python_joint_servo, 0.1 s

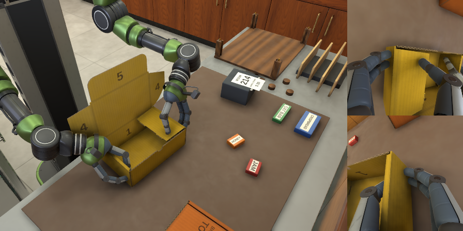R joints -6 -5 77 84 -52 32, 549 -51 49, 71 31 -63, 11 -94 -32, 6, tips 0 -14 144, 12 5 143, -12 12 146. L joints 14 -1 87 68 -81 68, 533 164 91, 39 -37 -84, 7 -90 43, 54, tips 0 35 145, 12 -34 146, -12 -38 147. Torso joints 725. Base. Camera 995 -258 733, -54 49 -68, 67 74 0
right.servo_j([-0.110, -0.086, 1.341, 1.458, -0.904, 0.563])
right.gripper.move(0.006)
right.move_thumb(0.000, -0.014, 0.144)
right.move_index(0.012, 0.005, 0.143)
right.move_middle(-0.012, 0.012, 0.146)
left.servo_j([0.243, -0.018, 1.520, 1.195, -1.417, 1.195])
left.gripper.move(0.054)
left.move_thumb(0.000, 0.035, 0.145)
left.move_index(0.012, -0.034, 0.146)
left.move_middle(-0.012, -0.038, 0.147)
torso.move(0.725)
base.move(0.000, 0.000, 0.000)

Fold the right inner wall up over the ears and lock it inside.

right.servo_j([-0.109, -0.085, 1.340, 1.460, -0.909, 0.561])
right.gripper.move(0.000)
right.move_thumb(0.000, -0.001, 0.138)
right.move_index(0.012, -0.010, 0.135)
right.move_middle(-0.012, 0.008, 0.145)
left.servo_j([0.133, -0.053, 1.604, 0.999, -1.317, 1.261])
left.gripper.move(0.029)
left.move_thumb(0.000, 0.027, 0.143)
left.move_index(0.012, -0.027, 0.145)
left.move_middle(-0.012, -0.029, 0.146)
base.move(0.000, 0.000, -0.001)
